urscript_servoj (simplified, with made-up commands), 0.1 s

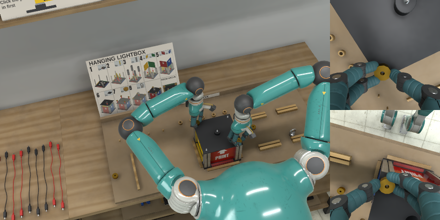R joints 156 59 -98 130 -57 71 165, 326 -61 160, 0 -1 -100, -31 95 -1, 12, tips 0 -15 144, 12 10 145, -12 18 146. L joints 121 57 -65 106 -76 100 -133, 465 87 159, 0 0 -100, -85 52 0, 14, tips 0 15 145, 12 -18 147, -12 -15 145. Torso joints 364. Base. Camera -558 350 1549, 63 -8 -77, -22 -97 -8
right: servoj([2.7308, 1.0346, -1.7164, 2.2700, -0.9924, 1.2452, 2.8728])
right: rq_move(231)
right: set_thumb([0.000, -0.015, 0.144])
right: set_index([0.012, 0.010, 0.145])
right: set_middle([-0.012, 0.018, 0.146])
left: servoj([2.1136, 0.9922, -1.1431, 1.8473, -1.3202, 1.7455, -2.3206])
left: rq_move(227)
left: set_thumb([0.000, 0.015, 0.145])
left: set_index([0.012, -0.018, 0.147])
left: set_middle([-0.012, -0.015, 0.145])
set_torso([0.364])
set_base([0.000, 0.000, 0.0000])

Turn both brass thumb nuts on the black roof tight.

right: servoj([2.7296, 1.0330, -1.7155, 2.2611, -0.9970, 1.2469, 2.8631])
right: rq_move(255)
right: set_thumb([0.000, 0.007, 0.134])
right: set_index([0.012, 0.002, 0.142])
right: set_middle([-0.012, -0.006, 0.136])
left: servoj([2.1136, 0.9825, -1.1409, 1.8403, -1.3232, 1.7480, -2.3616])
left: rq_move(255)
left: set_thumb([0.000, -0.010, 0.132])
left: set_index([0.012, 0.005, 0.138])
left: set_middle([-0.012, -0.005, 0.141])
set_base([0.000, 0.000, -0.0002])
